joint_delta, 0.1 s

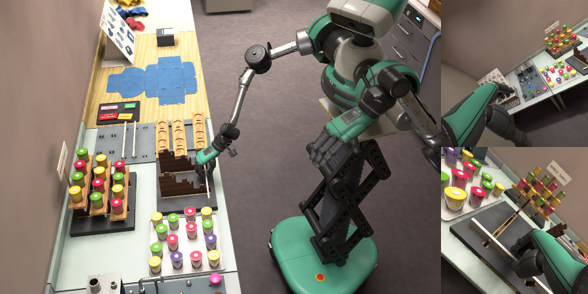R joints 70 24 -110 72 -149 43 -95, 563 -88 44, 4 0 -100, 100 3 4, 1, tips 15 37 124, 22 55 126, 4 52 125, -13 51 122, -28 51 109. L joints -7 84 58 102 89 -103 7, 344 488 575, 0 0 -100, -100 0 0, 96, tips 15 12 123, 21 -106 124, 4 -106 125, -13 -107 122, -28 -104 102. Torso joints 407. Base. Camera 828 1242 1297, -19 -75 -63, -97 26 -2

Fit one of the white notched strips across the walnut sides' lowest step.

R496496500491498495501499t499511496i499493498m500496498r501497499l500501500 B500500500
